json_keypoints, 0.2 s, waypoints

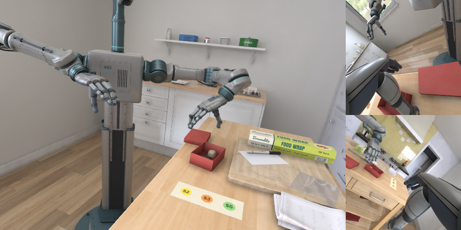R 465 0 170, 29 34 -89, 58 68 45, 93, tips 15 -10 122, 21 103 119, 4 105 123, -13 105 119, -28 102 98. L 429 378 97, 1 0 -100, -4 100 0, 93, tips 15 13 119, 21 -108 116, 4 -110 119, -12 -113 116, -29 -108 93. Camera 1192 103 382, -94 17 -30, 15 98 10
{"right": {"points": [430.2, -40.7, 277.2, 432.8, -38.1, 144.6, 498.2, 38.8, 195.7], "thumb": [14.9, -9.7, 122.0], "index": [21.3, 103.4, 119.1], "middle": [4.0, 105.1, 122.9], "ring": [-12.5, 105.4, 119.5], "little": [-28.4, 101.5, 98.4]}, "left": {"points": [427.5, 377.1, 216.7, 426.5, 434.1, 96.9, 430.6, 321.1, 96.5], "thumb": [15.1, 13.1, 119.0], "index": [21.0, -107.7, 116.0], "middle": [3.9, -110.2, 119.3], "ring": [-12.3, -112.5, 115.5], "little": [-28.6, -108.2, 93.4]}}

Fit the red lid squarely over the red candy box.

{"right": {"points": [436.7, -73.9, 258.4, 446.7, -61.3, 126.7, 505.5, 14.2, 187.0], "ring": [-12.6, 105.3, 119.5]}, "left": {"points": [406.5, 380.4, 215.6, 413.0, 436.3, 95.5, 399.3, 324.0, 95.8], "thumb": [15.0, 17.6, 117.7], "index": [21.8, -110.2, 115.0], "middle": [4.1, -112.4, 119.1], "ring": [-12.4, -112.5, 115.6], "little": [-28.6, -108.1, 93.5]}}
